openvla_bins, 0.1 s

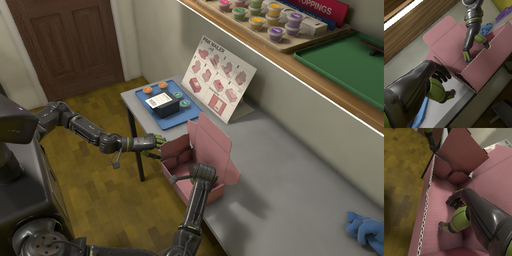R 13 224 1164, 3 73 69, -19 -67 72, 53, tips 16 13 125, 21 80 125, 4 81 125, -12 81 121, -27 83 109. L -122 109 1213, 62 46 64, -77 50 39, 30, tips 15 -24 124, 21 -70 125, 4 -69 125, -13 -70 122, -27 -72 109. Base. Camera 1775, 0 -73 -68

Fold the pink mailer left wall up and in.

128 128 128 128 128 128 148 128 128 128 128 128 128 128 128 128 128 128 128 128 128 128 129 124 125 143 126 141 81 128 128 128 128 128 128 128 128 128 128 128 128 128 128 128 128 128 128
